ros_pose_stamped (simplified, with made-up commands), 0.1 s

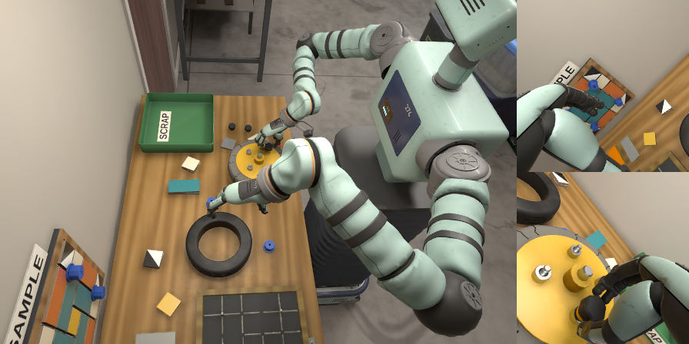R 358 -122 1010, -1 1 -100, 100 9 -1, 32, tips 13 17 105, 20 61 105, 6 61 105. L 487 277 1310, 0 0 -100, -100 0 0, 81, tips 13 10 103, 20 -89 104, 5 -89 105. Base. Camera 523 581 1898, -11 -55 -83, -99 7 9
right_pose: {position: {x: 0.3583, y: -0.1215, z: 1.0099}, orientation: {x: -0.674, y: -0.738, z: 0.000, w: 0.004}}
right_gripper: {position: 0.0315}
right_thumb: {thumb_x: 0.0130, thumb_y: 0.0170, thumb_z: 0.1047}
right_index: {index_x: 0.0205, index_y: 0.0611, index_z: 0.1050}
right_middle: {middle_x: 0.0057, middle_y: 0.0611, middle_z: 0.1049}
left_pose: {position: {x: 0.4870, y: 0.2773, z: 1.3105}, orientation: {x: 0.707, y: -0.707, z: -0.001, w: 0.002}}
left_gripper: {position: 0.0806}
left_thumb: {thumb_x: 0.0127, thumb_y: 0.0104, thumb_z: 0.1033}
left_index: {index_x: 0.0199, index_y: -0.0889, index_z: 0.1043}
left_middle: {middle_x: 0.0054, middle_y: -0.0895, middle_z: 0.1053}
base: {forward: 0.0000, left: 0.0000, turn_left: 0.000}

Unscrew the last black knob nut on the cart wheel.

right_pose: {position: {x: 0.3580, y: -0.1203, z: 1.0098}, orientation: {x: -0.811, y: -0.584, z: 0.003, w: -0.002}}
right_gripper: {position: 0.0218}
right_thumb: {thumb_x: 0.0130, thumb_y: 0.0223, thumb_z: 0.1047}
right_index: {index_x: 0.0205, index_y: 0.0578, index_z: 0.1050}
right_middle: {middle_x: 0.0057, middle_y: 0.0577, middle_z: 0.1049}
left_pose: {position: {x: 0.4875, y: 0.2782, z: 1.3101}, orientation: {x: 0.707, y: -0.707, z: 0.000, w: 0.002}}
base: {forward: -0.0001, left: 0.0000, turn_left: 0.000}
